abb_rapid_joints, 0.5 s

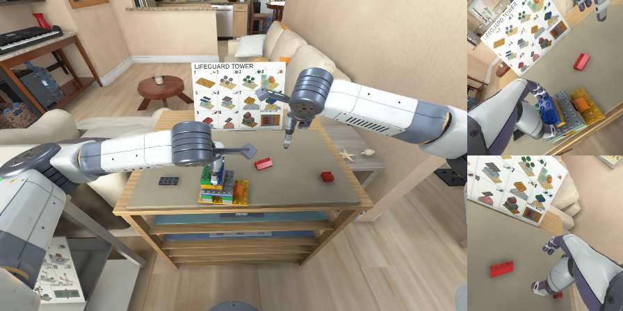R joints 93 43 -84 110 57 -94 84, 576 -177 165, 0 0 -100, 94 -34 0, 70, tips 15 4 125, 23 90 125, 6 89 125, -10 41 66, -21 39 59. L joints 76 31 -75 127 48 -99 82, 467 49 115, -1 -1 -100, -100 7 1, 60, tips 14 -9 125, 24 -84 126, 6 -84 125, -10 -42 57, -22 -41 52. Torso joints 605. Base. Head 0 45. Camera 131 0 519, 71 0 -71, 0 -100 0
T_ROB_R: MoveAbsJ [92.7,42.7,-83.9,110.0,57.4,-93.9,83.9], vmax, fine, tool0;
T_ROB_R: g_MoveTo 70.1;
T_ROB_R: Set_thumb [15.0,4.3,124.8];
T_ROB_R: Set_index [23.5,89.5,125.4];
T_ROB_R: Set_middle [6.4,89.3,125.1];
T_ROB_R: Set_ring [-10.1,40.7,65.5];
T_ROB_R: Set_little [-21.3,39.4,59.2];
T_ROB_L: MoveAbsJ [76.2,31.4,-74.8,126.6,48.2,-99.4,81.7], vmax, fine, tool0;
T_ROB_L: g_MoveTo 60.0;
T_ROB_L: Set_thumb [14.1,-8.8,124.6];
T_ROB_L: Set_index [23.7,-83.8,125.7];
T_ROB_L: Set_middle [6.5,-83.8,125.2];
T_ROB_L: Set_ring [-9.7,-41.8,57.5];
T_ROB_L: Set_little [-21.6,-41.5,52.3];
Set_torso [605.2];
Set_base [0.0,0.0,0.0];
Set_head [0.1,44.9];

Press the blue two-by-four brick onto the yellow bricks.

T_ROB_R: MoveAbsJ [92.7,42.7,-83.9,109.9,57.4,-93.9,83.8], vmax, fine, tool0;
T_ROB_R: g_MoveTo 69.8;
T_ROB_R: Set_thumb [15.3,4.9,124.8];
T_ROB_R: Set_index [23.5,89.4,125.4];
T_ROB_R: Set_middle [6.4,89.1,125.1];
T_ROB_R: Set_ring [-10.3,40.8,65.1];
T_ROB_R: Set_little [-21.6,39.3,58.6];
T_ROB_L: MoveAbsJ [75.7,31.5,-75.2,126.7,47.4,-99.1,81.7], vmax, fine, tool0;
T_ROB_L: g_MoveTo 45.1;
T_ROB_L: Set_thumb [14.1,-15.9,124.6];
T_ROB_L: Set_index [23.4,-80.7,125.7];
T_ROB_L: Set_middle [6.4,-79.3,125.3];
T_ROB_L: Set_ring [-9.8,-41.3,58.0];
T_ROB_L: Set_little [-21.3,-41.5,52.3];
Set_base [0.1,0.0,0.0];
